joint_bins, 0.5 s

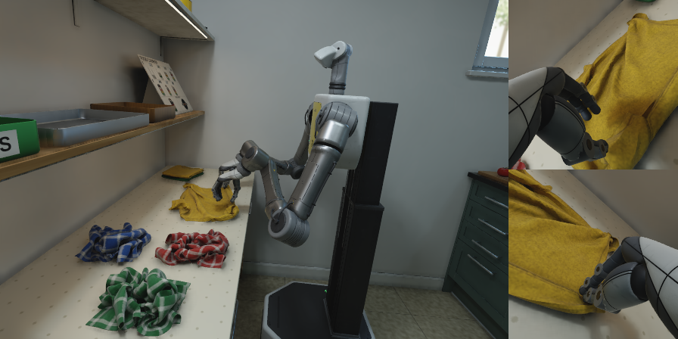R joints 7 30 -33 127 6 -80 36, 525 -195 835, 7 1 -100, 98 17 7, 0, tips 18 50 134, 27 55 136, 4 51 136, -12 52 132. L joints 18 28 -55 134 -3 -96 56, 469 86 872, 7 -1 -100, -99 16 -7, 39, tips 14 -23 134, 25 -78 135, 6 -78 136, -12 -79 131. Torso joints 750. Base. Camera 275 1207 1313, 7 -96 -26, -99 -9 7

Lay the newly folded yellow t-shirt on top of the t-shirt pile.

128 128 128 128 128 128 128 0 128 128 128 128 128 128 128 128 128 128 128 128 123 125 124 113 122 134 135 93 128 128 128 128 128 128 128 128 128 128 128 128 128 128 128 128
